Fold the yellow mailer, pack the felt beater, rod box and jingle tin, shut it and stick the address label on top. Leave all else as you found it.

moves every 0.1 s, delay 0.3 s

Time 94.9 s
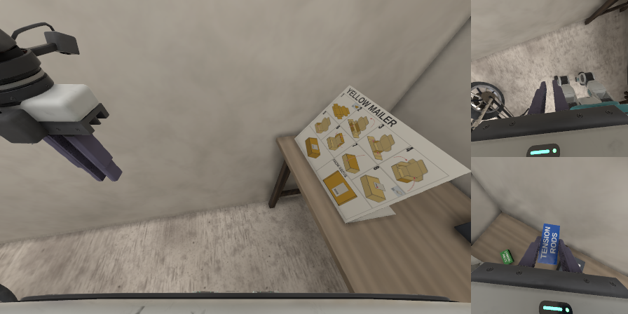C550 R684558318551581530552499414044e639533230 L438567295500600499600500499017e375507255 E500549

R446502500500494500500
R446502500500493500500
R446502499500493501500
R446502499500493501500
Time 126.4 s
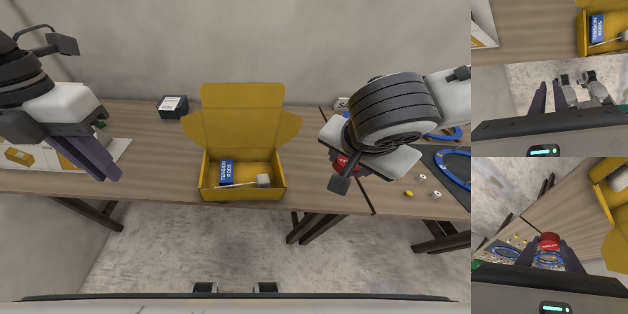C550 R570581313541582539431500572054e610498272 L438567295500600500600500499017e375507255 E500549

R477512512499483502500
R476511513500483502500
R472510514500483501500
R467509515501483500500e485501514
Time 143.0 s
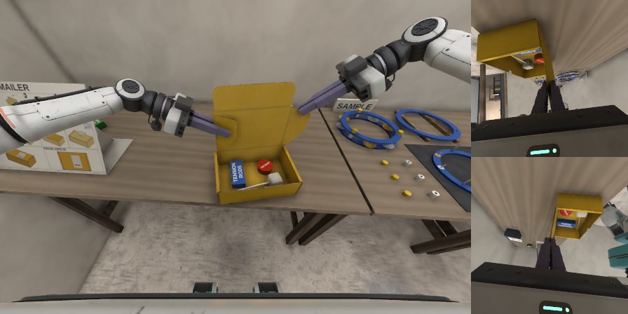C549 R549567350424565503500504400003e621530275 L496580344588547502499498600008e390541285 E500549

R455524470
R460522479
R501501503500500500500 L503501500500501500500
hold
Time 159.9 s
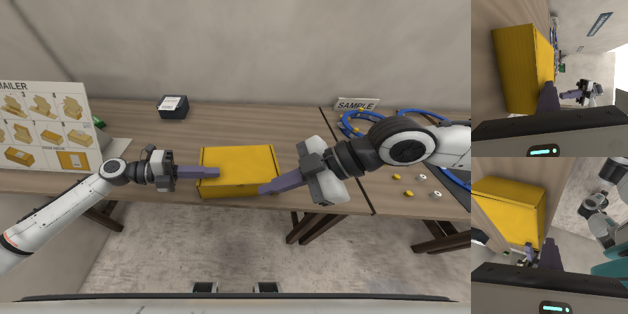C550 R517591300434575509504515401000e629531262 L489597319598518512517402510000e384584247 E500549

R516491497505484493500 L486478513500486502500
R517491497505484493500 L483481515501484502500
R517491497504485493500 L483483516501483501500
R517491498504485493500 L483484517501483501500
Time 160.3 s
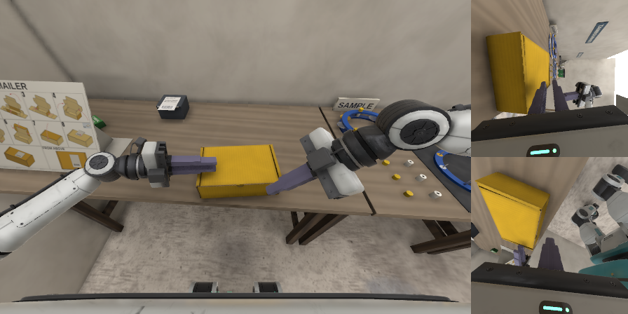C550 R524588298441580502526521406000e630529261 L485588322595520524517402513024e377576245 E500549

R516492498505485492500 L482485517501483501500
R514493498504487493500 L484488515501486501500
R512494498503490495500 L486491514500489501500
R511495499503491496500 L487493514500490501500
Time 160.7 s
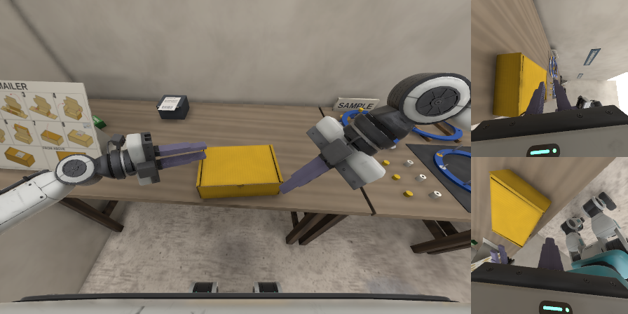C550 R532584297450587495549523416000e629527261 L477581330585522548516403516024e370564241 E500549

R512494499503489495500 L482493521501488500500e498493500
R515493499504487493500 L474494532501486500500
R517492499505486493500e497490501 L468498541501484500500
R517491499505485493500 L466500544502484500500
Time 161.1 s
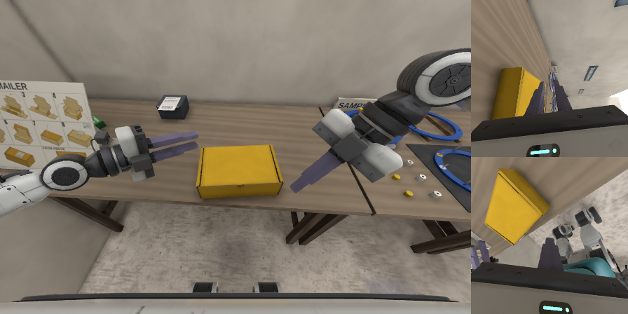C550 R537581297458590492564523426000e629525262 L471577337575522562514403517024e367557242 E500549

R517491498504484492500 L464501544502483500500
R517491499504484492500 L464501544501483500500
R518491499505485493500 L465501544501483500500
R518491499505485493500 L466501543501484500500
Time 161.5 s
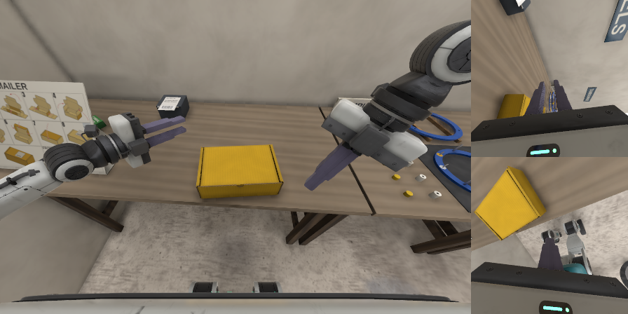C550 R544577296470595490581520445000e628522263 L457576355559520578510402518024e372568243 E500549

R518491499505485492500 L466501543501484501500
R518490500505485492500 L466501543502483501500
R518490500504485493500 L466501542502483500500e529522521
R517491500504485493500 L466501541502484500500e528517524
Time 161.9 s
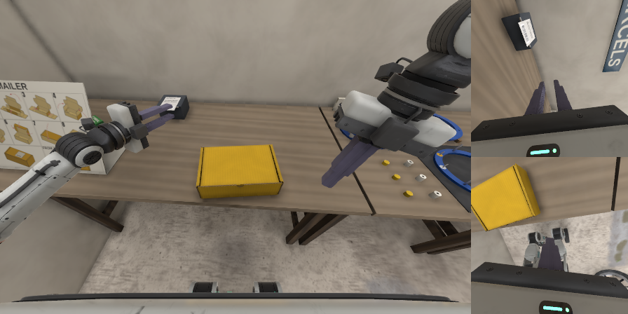C550 R551574295482598492592514464000e627520263 L443576372541519589506402518024e379578247 E500549

R517491500505485493500 L467500540501485501500e530515525
R516491500505485493500 L470501537501485501500e531512525
R512493500503490495500 L480500525501489500500
R505497500501496497500 L492500510
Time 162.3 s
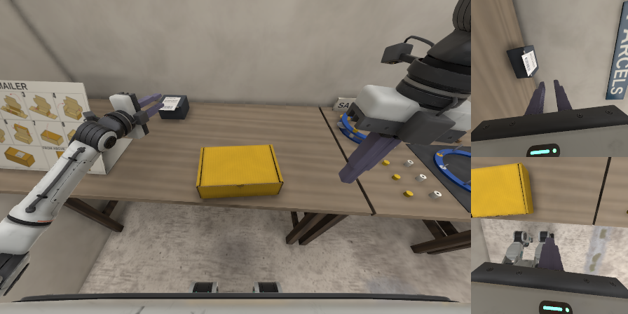C550 R560569295495600497599504490000e627518261 L427576392516517597502401517024e393588259 E500549

L498500502
hold
hold
hold
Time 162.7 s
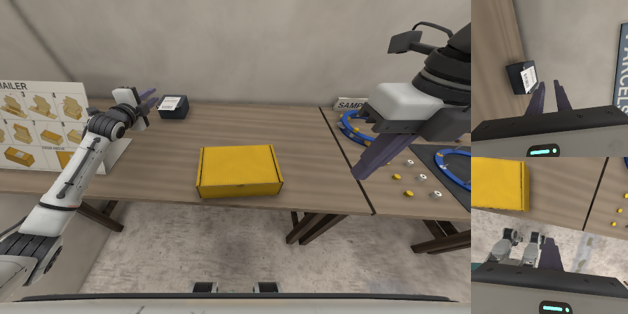C550 R563567295501600500600499499000e627517261 L421576399507516598500401516024e399589264 E500549

L501500500
hold
L501500500
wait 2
L500503500
L501515501500499500500
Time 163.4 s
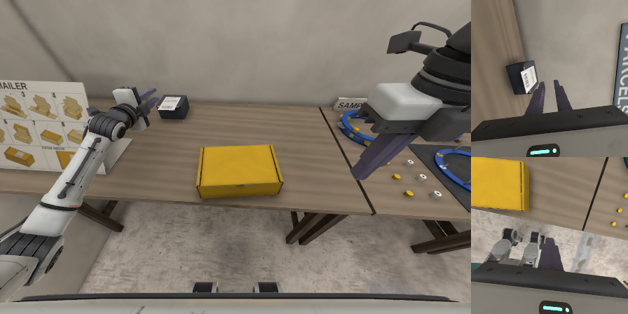C550 R563567295501600500600499499000e627517261 L422577399507516598500401516024e399589264 E500549

L501529502
L501537503500498500500
L501538503
L502532505
L501524508500499500500
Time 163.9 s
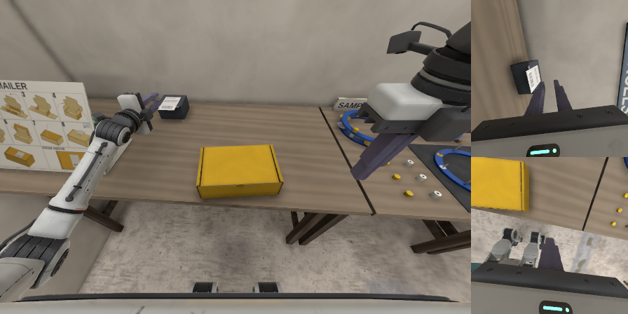C550 R563567295501600500600499499000e627517261 L422585400505516599500401516024e404594262 E500549

L501514511
L500507512500499501500
L500504513
L501503513500500500476
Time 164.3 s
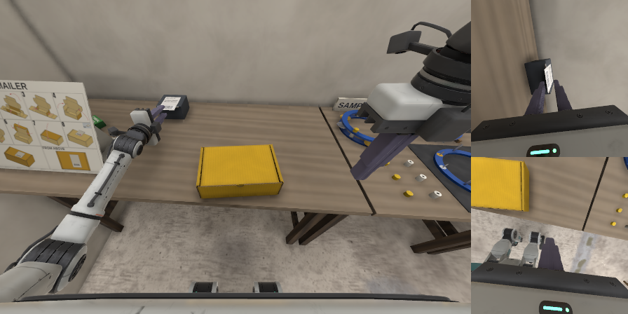C550 R563567295501600500600499499000e627517261 L423598403504516599500401516024e410597263 E500549

L501501509
L500500504
hold
hold
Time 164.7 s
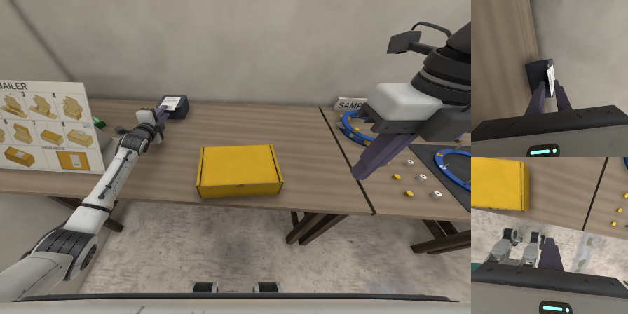C550 R563567295501600500600499499000e627517261 L423600408503516599500401516024e412595267 E500549

hold
L499504500
hold
hold
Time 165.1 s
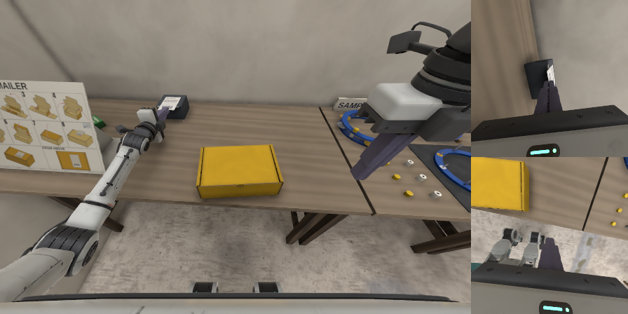C550 R563567296501600500600499499000e627517261 L423599409503515599500401515001e412595268 E500549

L499500499
L499494497e493497499
L499488495e491497498
L500483493e492498497
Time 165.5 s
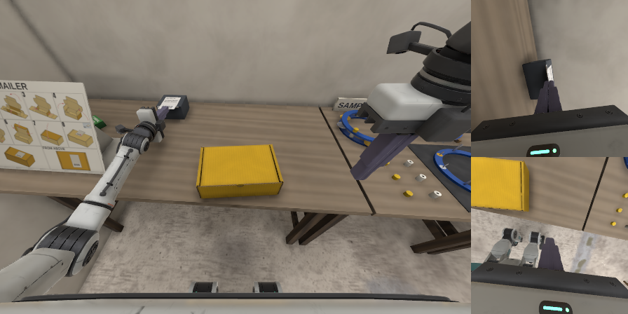C550 R563567295501600500600499499000e627517261 L423598409503515599501401515000e412595268 E500549

L501483492e492498496
L500482491
L499481489
L499480486
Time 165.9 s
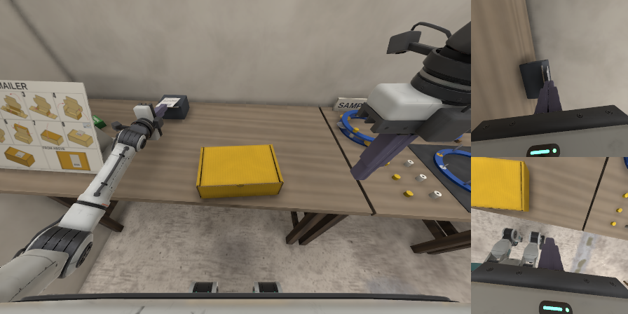C550 R563567295501600500600499499000e627517261 L423593406503516599500401516000e409594266 E500549

L500481484
L501483484500501500500
L509488487498506500500
L519493490496511501500
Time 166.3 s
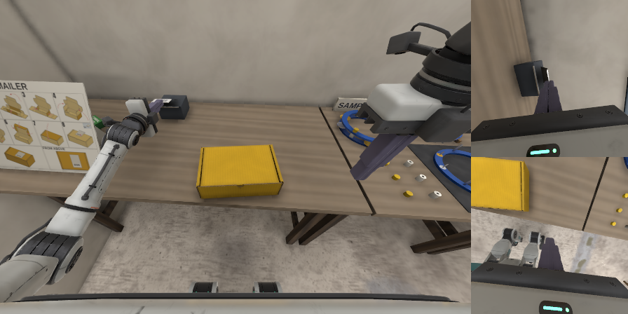C550 R563567295501600500600499499000e627517261 L422585401503516599500401516000e405594263 E500549

L525496491495514501500
L528496489495516501500
L528497487495517501500e470468502
L527498486494517501500
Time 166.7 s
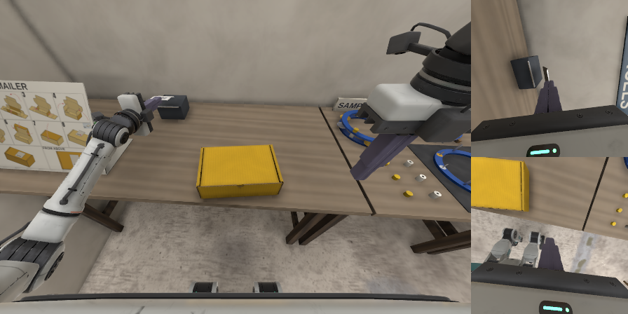C550 R563567295501600500600499499000e627517261 L428580395514520597503402520000e396588262 E500549

L527498484495517501500
L529498482497517501500
L530498480498518501500
L531499478498518501500
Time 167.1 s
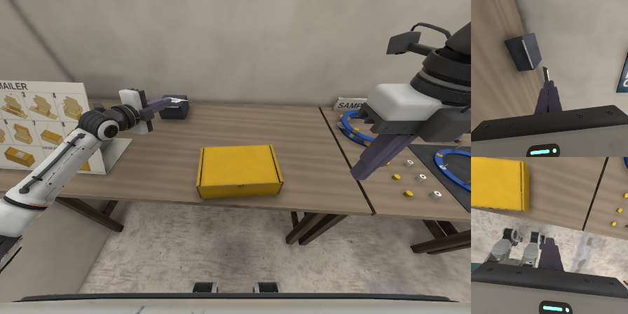C550 R563567295501600500600499499000e627517261 L440579390536528589511404526000e385575263 E500549

L530500477498518501500
R498501502 L530500475499518500500
R488506510 L531499473500517499500
R478512520500499500500 L533499470501517499500
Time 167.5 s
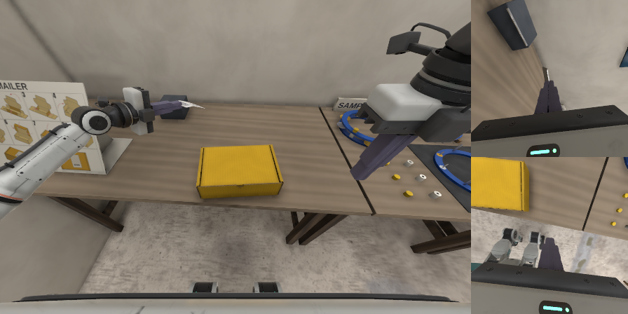C550 R563567295501600500600499499000e627517261 L453579380557532575519405525000e382570263 E500549

R471516526 L532500469501518498500
R469517528500498500500e475494530 L530501468501518498500
R468517528 L530501466501518498500
R468516528501499501500 L530502465501517497500
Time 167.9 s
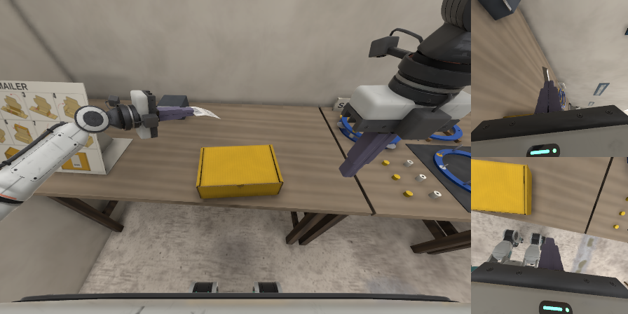C550 R557571301501600499600499500000e621516271 L467578368575531558524405519000e383572263 E500549

R467516529501499501500 L531504463501517496500
R467517529501498501500 L530505462502517495500
R468517529 L530505461502516494500
R469516528501499500500 L529506461501516494500
